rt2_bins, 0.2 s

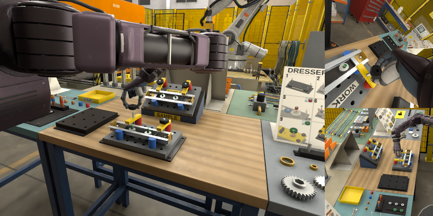R 455 -56 115, -1 1 -100, -25 97 1, 28, tips 12 19 104, 20 59 105, 5 59 105, -9 35 47, -18 35 43. Base. Camera -150 -433 366, 87 36 -34, 39 -92 2

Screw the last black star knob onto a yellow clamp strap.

0 128 128 125 128 128 128 213 128 128 128 128 128 128 128 128 128 128 128 128 128 128 128 128 128 128
